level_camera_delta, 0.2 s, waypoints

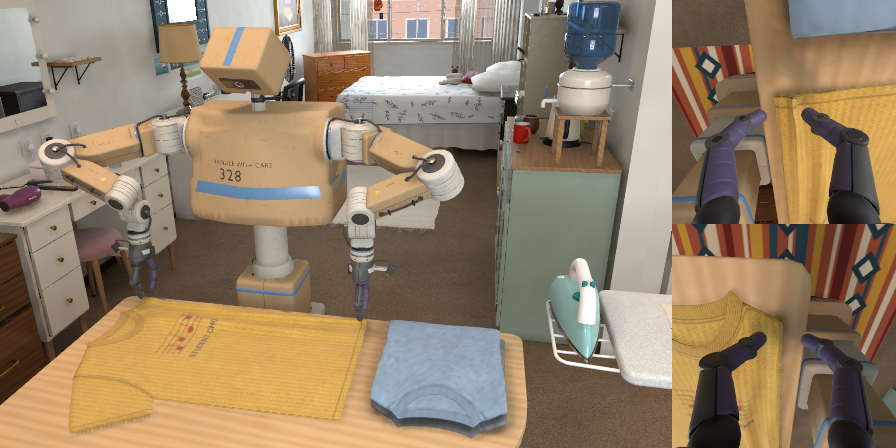R -566 787 1508, -1 100 -3, 24 3 97, 41, tips 0 -29 146, 0 28 147. L 46 785 1353, -1 100 -3, -24 -4 -97, 41, tips 0 29 146, 0 -28 147. Base. Camera 831, -1 37 93, 100 3 0

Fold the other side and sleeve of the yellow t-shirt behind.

R500480490495500501509t500495500i500505500 L500480490497500501509t500505500i500495500 B500500500
